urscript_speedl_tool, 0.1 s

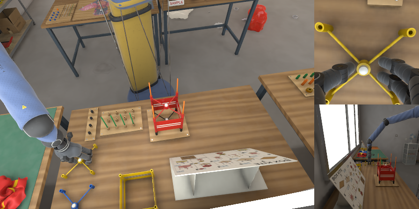R -450 840 288, -1 100 0, 99 1 11, 42, tips 0 -33 177, 15 32 178, -15 32 178. Base. Camera 869, -5 80 60, 100 7 0

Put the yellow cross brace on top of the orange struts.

speedl(in_tool([0.000, 0.000, 0.000, 0.00, 0.00, 0.00]), a=5)
rq_move(199)
set_thumb([0.000, 0.000, 0.000])
set_index([0.000, 0.000, 0.000])
set_middle([0.000, 0.000, 0.000])
set_base([0.000, 0.000, 0.00])
